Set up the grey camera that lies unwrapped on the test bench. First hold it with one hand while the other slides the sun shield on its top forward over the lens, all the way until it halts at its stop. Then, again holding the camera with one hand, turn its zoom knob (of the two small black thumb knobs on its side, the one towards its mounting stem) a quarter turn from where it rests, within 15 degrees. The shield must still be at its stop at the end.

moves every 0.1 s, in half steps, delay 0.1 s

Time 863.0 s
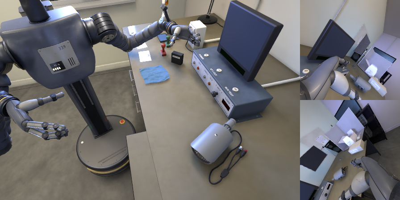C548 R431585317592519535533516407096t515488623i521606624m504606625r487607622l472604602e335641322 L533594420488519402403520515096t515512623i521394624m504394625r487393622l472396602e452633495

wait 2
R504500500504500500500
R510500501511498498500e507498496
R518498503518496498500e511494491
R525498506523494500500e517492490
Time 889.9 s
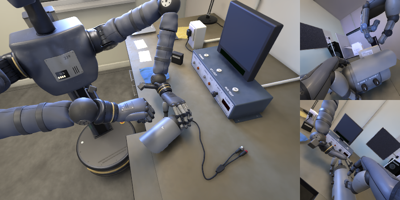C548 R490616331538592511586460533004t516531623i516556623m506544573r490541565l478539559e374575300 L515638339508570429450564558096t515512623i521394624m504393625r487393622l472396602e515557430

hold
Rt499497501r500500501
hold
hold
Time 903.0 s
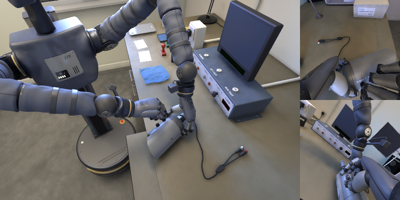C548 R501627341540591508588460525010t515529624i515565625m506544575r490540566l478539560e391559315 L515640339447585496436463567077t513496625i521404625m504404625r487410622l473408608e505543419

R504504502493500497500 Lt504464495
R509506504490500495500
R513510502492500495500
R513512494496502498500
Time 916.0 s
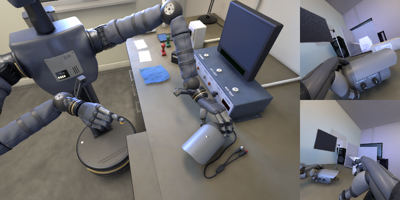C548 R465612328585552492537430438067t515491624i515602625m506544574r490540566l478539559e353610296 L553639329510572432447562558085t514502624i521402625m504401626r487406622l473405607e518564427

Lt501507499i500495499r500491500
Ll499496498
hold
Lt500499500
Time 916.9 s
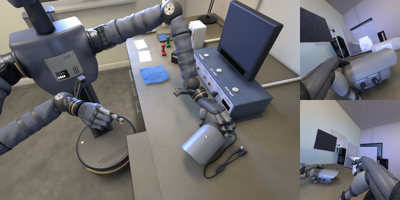C548 R465612328585552492537430438072t515488623i515606624m506544574r490540566l478539559e353610296 L553639329510572432447562558096t515512623i521394624m504394626r487393622l472395602e518564427

L497486514
L494476525
L488460542e490472556
L482446558e483464576
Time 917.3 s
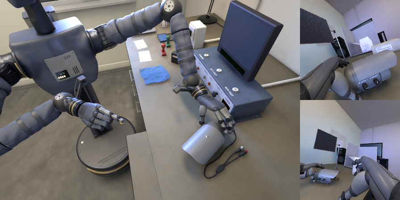C548 R465612328585552492537431438072t515488623i515606624m506544574r490540566l478539559e353610296 L553636332510572432447562558096t515512623i521394624m504394626r487393622l472395602e517562431

L477438566e477462585
L475440562e471464583
L477448554e469468571
L480458548e470472558
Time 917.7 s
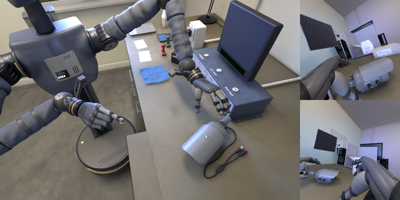C548 R465612328585552492537430438072t515488623i515606624m506544574r490540566l478539559e353610296 L549624345510572431447562557096t515512623i521394624m504394626r487393622l472395602e513554448

L485466537e474476542
L489474528e478482530
L492486514e489490516
L498496504e496496505
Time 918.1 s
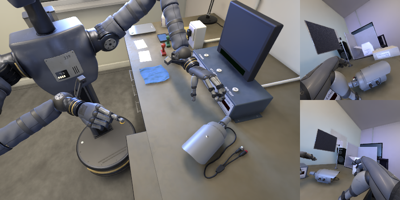C548 R465612328585552492537430438072t515488623i515606624m506544574r490540566l478539559e353610296 L545617353510572432447562558096t515512623i521394624m504394626r487393622l472395602e507549458

hold
hold
hold
hold
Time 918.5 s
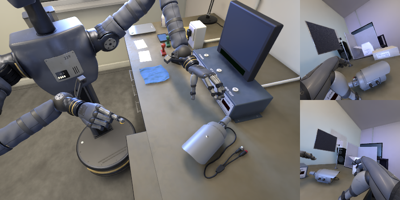C548 R465612328585552492537431438072t515488623i515606624m506544574r490540566l478539559e353610296 L545616354510572432447562558096t515512623i521394624m504394626r487393622l472395602e507548459

L500498500
L500498500
hold
hold
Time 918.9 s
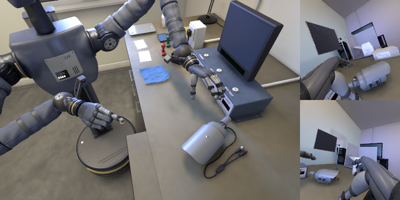C548 R465612328585552492537430438072t515488623i515606624m506544574r490540566l478539559e353610296 L545616354510572432447562558096t515512623i521394624m504394626r487393622l472395602e507548459

hold
hold
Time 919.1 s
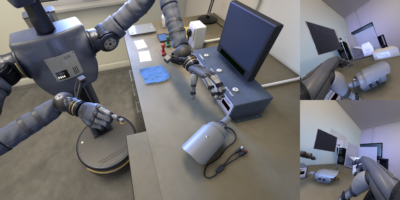C548 R465612328585552492537430438072t515488623i515606624m506544574r490540566l478539559e353610296 L545616354510572432447562558096t515512623i521394624m504394626r487393622l472395602e507548459

hold
hold
hold
hold
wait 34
done
